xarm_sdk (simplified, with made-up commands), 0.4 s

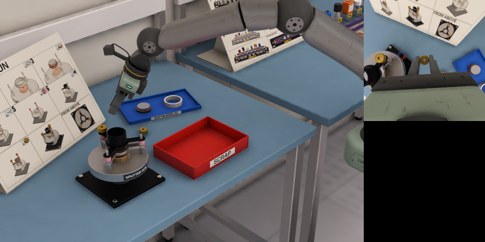R 604 -528 994, 35 -36 -87, -71 -70 0, 24. Base. Camera 1445 669 1810, -58 -63 -51, -73 68 -2
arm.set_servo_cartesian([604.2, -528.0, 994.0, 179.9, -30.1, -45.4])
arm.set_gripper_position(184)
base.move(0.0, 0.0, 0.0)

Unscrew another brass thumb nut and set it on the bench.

arm.set_servo_cartesian([566.1, -571.5, 926.7, 179.9, -30.1, -45.5])
arm.set_gripper_position(0)
base.move(-0.1, 0.0, 0.0)
